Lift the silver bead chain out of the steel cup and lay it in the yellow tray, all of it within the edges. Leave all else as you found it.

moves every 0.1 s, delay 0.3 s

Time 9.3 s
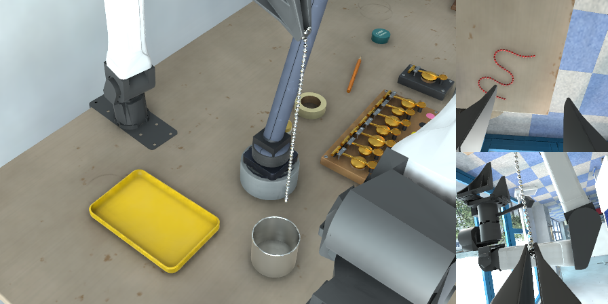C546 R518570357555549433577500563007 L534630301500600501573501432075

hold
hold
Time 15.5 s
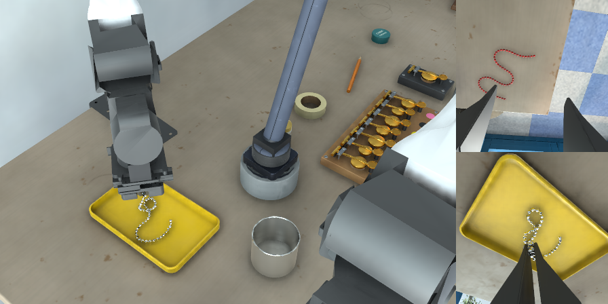C546 R467660378504598483597500524007 L534630301500600501573501432075

R499504500
hold
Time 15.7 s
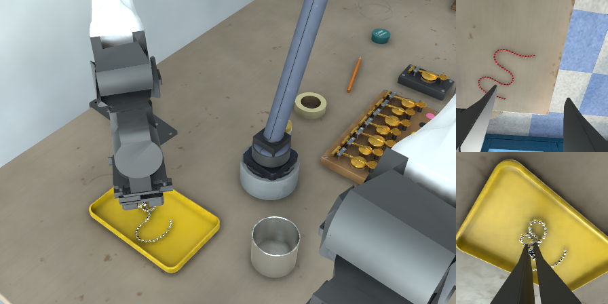C546 R467663379504598483597500524007 L534630301500600501573501432075

hold
hold
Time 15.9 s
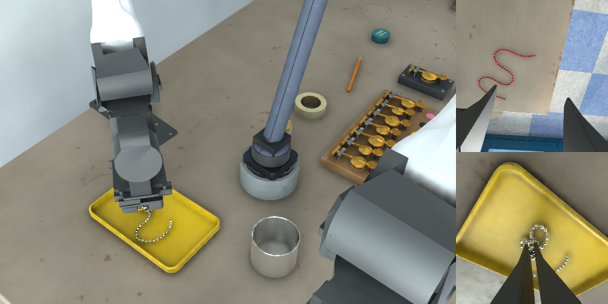C546 R467665379504598483597500524007 L534630301500600501573501432075

R499502501500500500531
hold
hold
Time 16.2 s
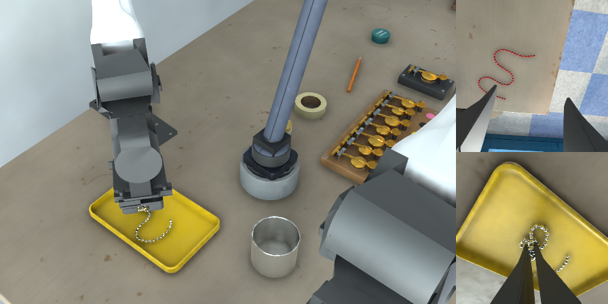C546 R467665379504598483597500524007 L534630301500600501573501432075

hold
R499499500
